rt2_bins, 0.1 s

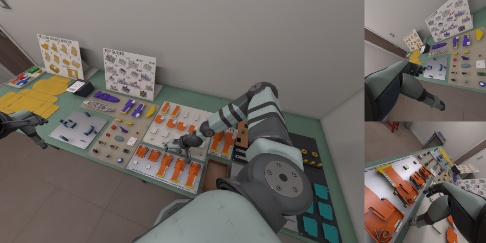R 391 -151 56, -1 6 -100, 78 63 3, 66, tips 12 0 105, 20 79 105, 5 79 105, -8 34 55. L 520 212 389, 0 0 -100, -100 0 0, 81, tips 13 10 103, 18 -89 104, 3 -89 105, -11 -90 102. Base. Head -31 54. Camera 116 -39 748, 50 -30 -81, -52 -85 0

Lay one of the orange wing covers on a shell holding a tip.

0 136 111 128 128 128 128 45 128 128 128 128 128 128 128 128 128 128 128 128 128 128 128 128 128 128 0 128 128 128 128 128 128 128 128 128 128 128 128 128 128 128 128 128
